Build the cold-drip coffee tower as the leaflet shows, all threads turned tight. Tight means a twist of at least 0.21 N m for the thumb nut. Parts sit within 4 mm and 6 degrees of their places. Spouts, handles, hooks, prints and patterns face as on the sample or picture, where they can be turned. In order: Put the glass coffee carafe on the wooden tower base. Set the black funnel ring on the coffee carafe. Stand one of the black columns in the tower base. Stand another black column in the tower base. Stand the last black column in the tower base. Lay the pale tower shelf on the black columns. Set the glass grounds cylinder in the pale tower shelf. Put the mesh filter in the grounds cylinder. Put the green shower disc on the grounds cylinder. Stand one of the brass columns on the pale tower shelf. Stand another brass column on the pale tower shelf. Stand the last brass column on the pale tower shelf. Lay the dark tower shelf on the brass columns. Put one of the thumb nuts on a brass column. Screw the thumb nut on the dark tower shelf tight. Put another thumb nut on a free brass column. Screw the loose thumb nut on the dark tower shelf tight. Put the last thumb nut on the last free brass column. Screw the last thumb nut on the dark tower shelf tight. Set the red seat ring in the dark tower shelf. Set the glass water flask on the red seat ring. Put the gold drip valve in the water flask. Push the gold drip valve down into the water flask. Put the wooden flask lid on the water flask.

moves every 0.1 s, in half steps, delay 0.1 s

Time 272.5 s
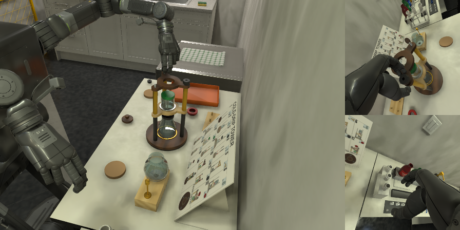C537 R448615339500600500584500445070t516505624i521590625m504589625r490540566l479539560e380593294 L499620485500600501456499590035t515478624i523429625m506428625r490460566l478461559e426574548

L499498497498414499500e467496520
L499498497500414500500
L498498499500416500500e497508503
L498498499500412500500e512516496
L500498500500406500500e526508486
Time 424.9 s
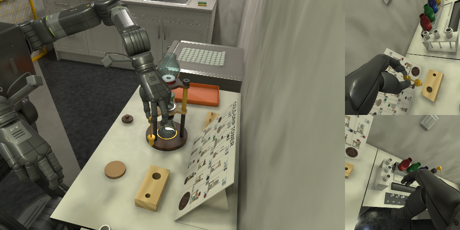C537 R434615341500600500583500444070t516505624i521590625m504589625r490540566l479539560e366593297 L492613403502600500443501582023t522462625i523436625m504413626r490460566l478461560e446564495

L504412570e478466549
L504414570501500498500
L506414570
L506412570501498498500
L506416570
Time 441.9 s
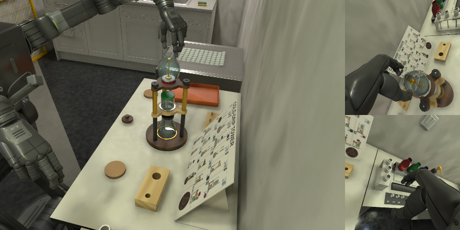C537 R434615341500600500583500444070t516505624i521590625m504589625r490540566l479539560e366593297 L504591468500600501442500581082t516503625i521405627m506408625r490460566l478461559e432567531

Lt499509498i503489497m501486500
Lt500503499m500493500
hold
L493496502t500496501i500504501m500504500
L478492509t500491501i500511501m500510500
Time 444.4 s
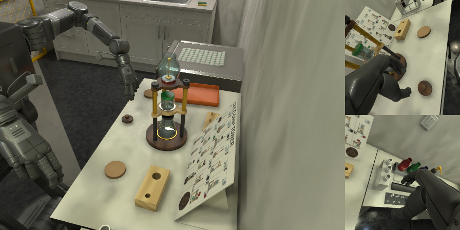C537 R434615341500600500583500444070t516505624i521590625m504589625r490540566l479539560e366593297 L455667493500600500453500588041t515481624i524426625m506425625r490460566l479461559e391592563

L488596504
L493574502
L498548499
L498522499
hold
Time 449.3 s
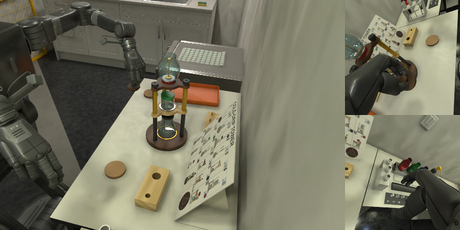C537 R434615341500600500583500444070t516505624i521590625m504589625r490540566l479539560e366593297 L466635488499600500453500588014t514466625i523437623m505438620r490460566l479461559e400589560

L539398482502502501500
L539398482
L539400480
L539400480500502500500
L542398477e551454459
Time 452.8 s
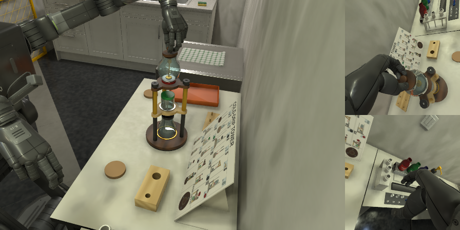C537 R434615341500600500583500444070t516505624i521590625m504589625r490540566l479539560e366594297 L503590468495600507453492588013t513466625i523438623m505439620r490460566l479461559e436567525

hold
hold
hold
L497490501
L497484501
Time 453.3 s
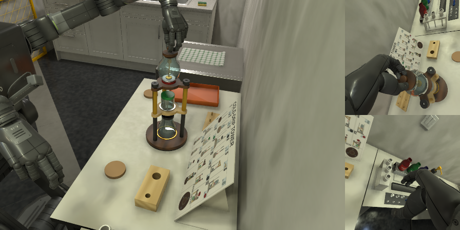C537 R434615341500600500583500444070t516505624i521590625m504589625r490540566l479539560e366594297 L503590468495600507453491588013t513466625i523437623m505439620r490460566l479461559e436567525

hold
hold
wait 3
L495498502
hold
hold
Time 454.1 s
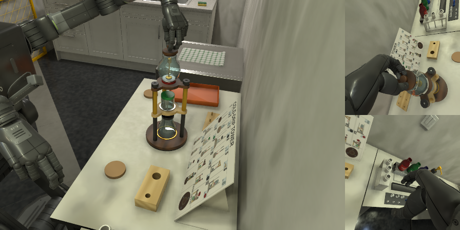C537 R434615341500600500583500444070t516505624i521590625m504589625r490540566l479539560e366594297 L503588468495600507453491588013t513466625i523437623m505439620r490460566l479461559e436566525

hold
L497496501501500503500
L498498499504500506500
L501498498505500508500
L501498498505500508500
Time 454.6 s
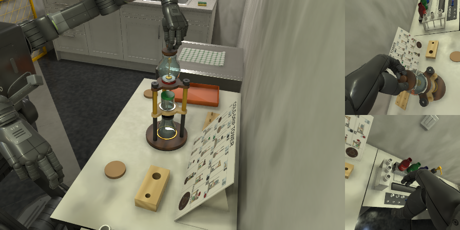C537 R434615341500600500583500444070t516505624i521590625m504589625r490540566l479539560e366594297 L503588468491599509454488588013t513466625i523437623m505439620r490460566l479461559e437565523

L498500499504500508500
L497504501
L497506501
L497508501
L497508501
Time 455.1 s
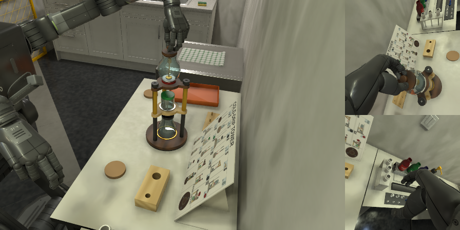C537 R434615341500600500583500444070t516505624i521590625m504589625r490540566l479539560e366594297 L503590468488599511454485588013t513466625i523437623m505439620r490460566l479461559e438566521

L497508501
L498504499
hold
hold
hold
Lt499505500i500497500m500497500
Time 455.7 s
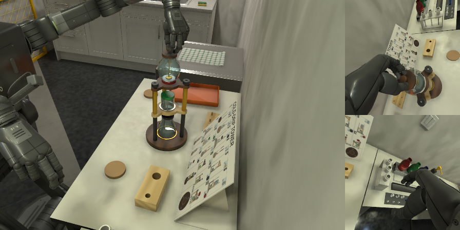C537 R434615341500600500583500444070t516505624i521590625m504589625r490540566l479539560e366594297 L503591468488599511454485588013t513466625i523437623m505439620r490460566l479461559e438566522

Lt500504499i499497499m501497499
L497498501t501503499i499497500
Lt500505499i499497499m501497499
Lt498507500i500495501m500495502
Lt498505500i499494501m499494502
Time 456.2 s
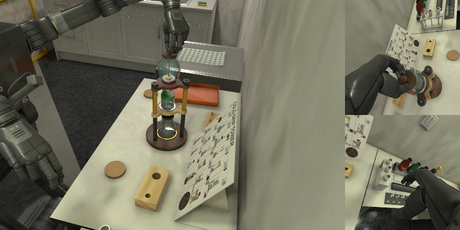C537 R434615341500600500583500444070t516505624i521590625m504589625r490540566l479539560e366594297 L503591468488599511454485588025t513473624i522432623m506434619r490460566l479461559e438566522

Li499496501m499495502
Lt499500500i499498501m499497502
hold
hold
L497484501498500499500t504509500i502495501m502494503
L497470503t504514500i502489501m502488503
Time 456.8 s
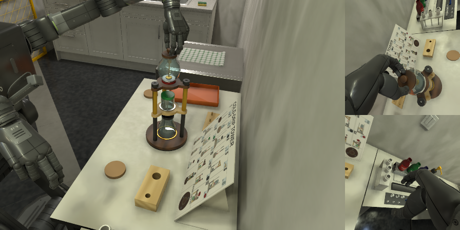C537 R434615341500600500583500444070t516505624i521590625m504589625r490540566l479539560e366594297 L503591468488599510454485588035t512477625i522427625m505427623r490460566l479461559e438566521

L490458509497500497500t503518500i502484501m502484502
L483458522498498495500t501518500i501483500m500483500
L470468542496496492500
L456478562496496492500m500494500e455504569
L447490574494500493500e448512577
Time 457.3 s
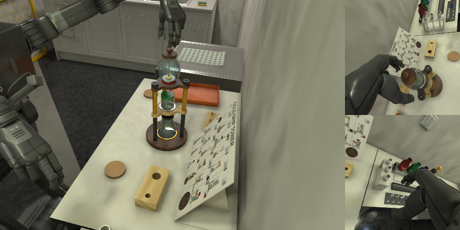C537 R434615341500600500583500444070t516505624i521590625m504589625r490540566l479539560e366594297 L498582476493599507452490587079t515500625i524406625m506406625r490460566l479461559e432565530

L445496574493502495500
L446502572493504495500
L447502570495504496500
L447502568495504496500
L449498562495502496500
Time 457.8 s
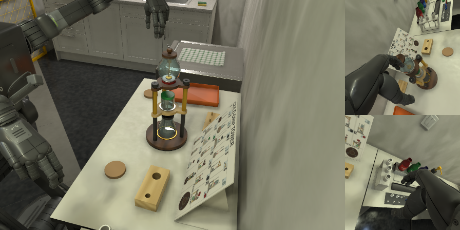C537 R434615341500600500583500444070t516505624i521590625m504589625r490540566l479539560e366594297 L484583494498600502454497589080t515500625i524406625m506406625r490460566l479461559e418572547

L458498551497500497500
L472498535497500497500
L486498516
L495498502500500500500
hold
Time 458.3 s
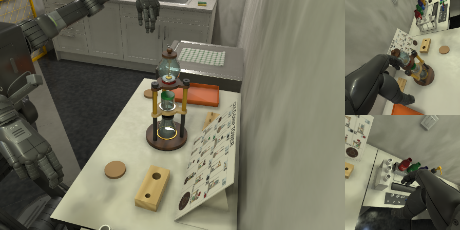C537 R434615341500600500583500444070t516505624i521590625m504589625r490540566l479539560e366594297 L478583502500600499454501589080t515500625i524406625m506406625r490460566l479461559e411576553

L501498498
hold
hold
hold
hold
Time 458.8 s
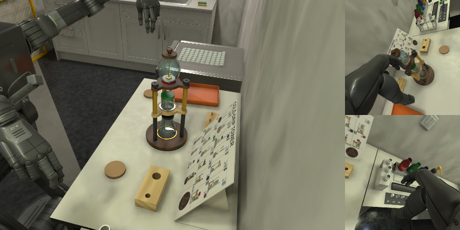C537 R434615341500600500583500444070t516505624i521590625m504589625r490540566l479539560e366594297 L478583502500600500454500589080t515500625i524406625m506406625r490460566l479461559e411576553

hold
hold
hold
hold
hold
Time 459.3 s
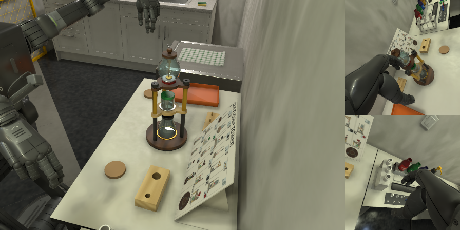C537 R434615341500600500583500444070t516505624i521590625m504589625r490540566l479539560e366594297 L478583502500600500454500589080t515500625i524406625m506406625r490460566l479461559e411576553

done
